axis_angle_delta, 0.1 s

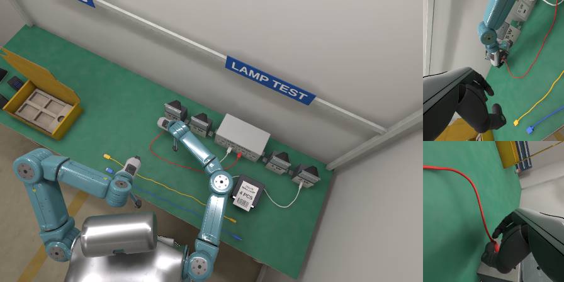R 743 5 33, 41 -13 -90, 30 95 0, 6, tips 20 32 106, 18 61 108, 6 44 65. L 449 92 221, 12 42 -90, -96 27 0, 12, tips 17 -28 106, 18 -66 108, 6 -44 74. Base. Camera 213 -205 1289, 36 0 -93, 15 -99 6

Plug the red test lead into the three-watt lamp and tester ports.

right position: -0.3 0.0 -0.1; rotation: 0.26 -0.93 -0.26 0.4; gripper: 0.5; thumb: -0.1 0.1 0.0; index: 0.0 0.0 0.0; middle: 0.0 0.0 0.6
left position: 0.0 0.0 0.0; gripper: 1.2; thumb: 0.0 0.0 0.0; index: -0.1 0.1 -0.1; middle: 0.0 0.0 0.0
base: 0.0 0.0 0.0
